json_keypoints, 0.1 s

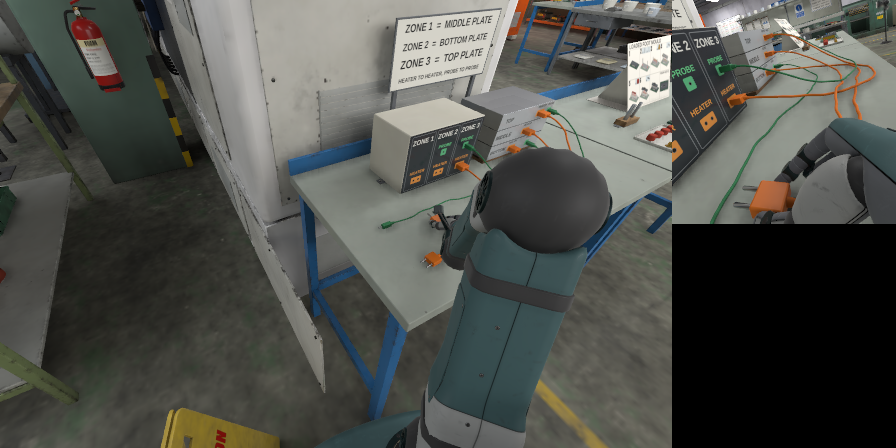R 555 -293 16, 83 12 -55, 13 -99 -2, 14, tips 17 27 124, 16 67 125, 6 45 64. Base. Head -15 42. Camera 21 151 575, 72 -19 -67, -26 -97 0
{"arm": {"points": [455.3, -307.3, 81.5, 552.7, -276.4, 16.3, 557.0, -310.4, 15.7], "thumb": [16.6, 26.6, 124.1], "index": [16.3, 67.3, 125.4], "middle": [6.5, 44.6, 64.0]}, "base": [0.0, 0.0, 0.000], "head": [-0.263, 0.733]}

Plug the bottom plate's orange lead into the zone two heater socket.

{"arm": {"points": [462.0, -313.2, 96.4, 560.3, -289.4, 31.1, 562.8, -309.3, 30.7], "thumb": [17.7, 40.6, 120.1], "index": [17.3, 52.3, 121.4], "middle": [6.4, 44.6, 62.5]}, "head": [-0.262, 0.730]}
